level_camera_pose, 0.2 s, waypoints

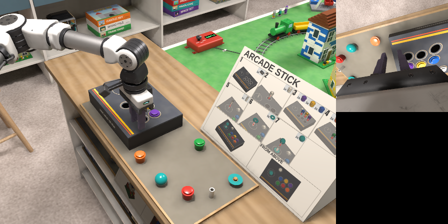R -88 663 754, 0 100 0, -56 0 83, 30. Camera 773, 0 64 77, 100 0 0
R478666439500600500444500583030

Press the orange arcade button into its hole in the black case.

R479671428500600500444500583030
